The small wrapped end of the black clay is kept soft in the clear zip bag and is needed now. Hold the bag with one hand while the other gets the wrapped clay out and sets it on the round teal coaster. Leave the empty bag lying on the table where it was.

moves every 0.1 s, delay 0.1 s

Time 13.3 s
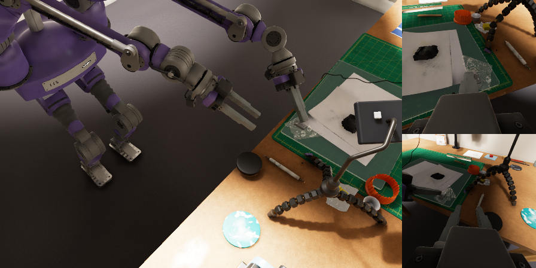C554 R535665381580550468463500407033e392601433 L575684397538563432418489444000e461623486

L501505499
L501502499
L501499500502501499500
L501496501503501498500
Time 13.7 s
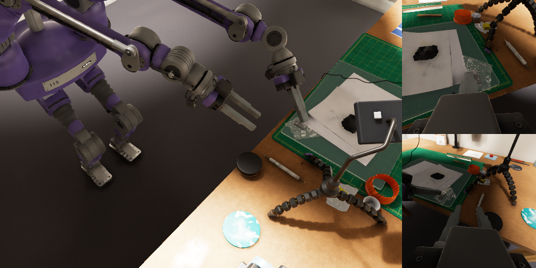C554 R536665381580550468463500407033e392601433 L575684397538563432418490444000e461623486

L500497502503500497500
L499501503503500496500
L500505502502500497500
L500507501
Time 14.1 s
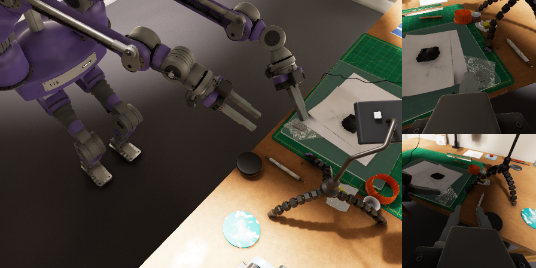C554 R536665381580550468463500407033e392601433 L575684398541564435417496444000e460621486

L500506500
L500504500
hold
hold
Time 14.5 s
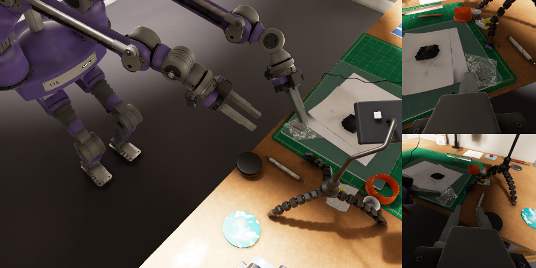C554 R536665381580550468463500407033e392601433 L575686398541564435417496444000e460622486

hold
L500499500
L500496500
L500493499
L499492499
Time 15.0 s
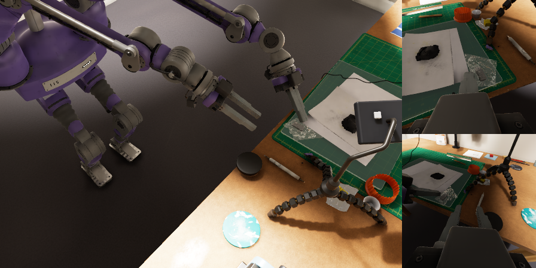C554 R536665381580550468463500407033e392601433 L575685398541564435417496444000e460621486

L497495498
L497499498
L498503498
L499505499
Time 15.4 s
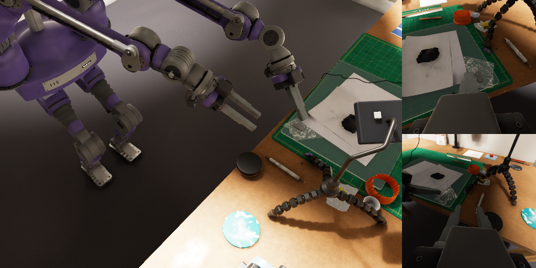C554 R536665381580550468463500407033e392601433 L574683397541564435417496444000e459620486

L499506499
L500506500
L500505500
L500504500
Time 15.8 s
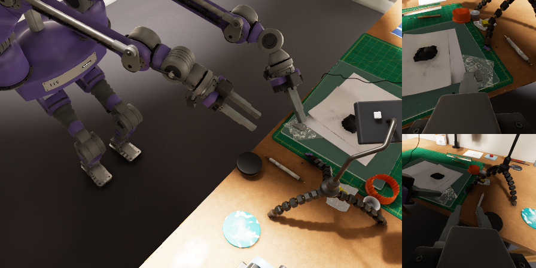C554 R536665381580550468463500407033e392601433 L574685397541564435417496444000e459621486

hold
hold
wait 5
L501502501
L502502502500500501500
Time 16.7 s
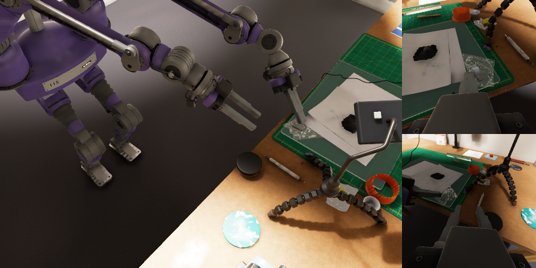C554 R536665381580550468463500407033e392601433 L574686397541564435417496444000e459621486

L503502503
L504502503500500501500
L504502503500500502500
L503502503499500502510
